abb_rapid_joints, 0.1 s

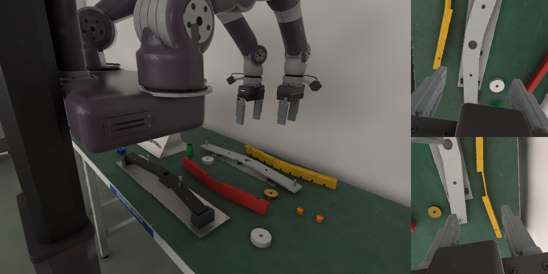R joints -5 61 1 72 0 45 -85, 577 -142 214, 0 0 -100, 100 0 0, 60. L joints -27 53 14 73 0 41 -63, 501 -30 204, -1 0 -100, -100 -1 1, 90. Torso joints 864. Base. Camera -176 -534 453, 63 69 -37, 74 -67 2
T_ROB_R: MoveAbsJ [-5.2,61.3,1.1,72.2,0.2,45.3,-84.9], vmax, fine, tool0;
T_ROB_R: g_MoveTo 60.0;
T_ROB_L: MoveAbsJ [-26.7,53.0,13.8,72.7,0.2,40.9,-63.0], vmax, fine, tool0;
T_ROB_L: g_MoveTo 90.0;
Set_torso [864.3];
Set_base [0.0,0.0,0.0];

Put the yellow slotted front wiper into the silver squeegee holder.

T_ROB_R: MoveAbsJ [-5.2,60.5,1.4,73.3,0.2,44.6,-84.9], vmax, fine, tool0;
T_ROB_L: MoveAbsJ [-26.9,52.3,14.1,73.5,0.0,40.4,-62.7], vmax, fine, tool0;
Set_base [15.7,2.2,0.2];
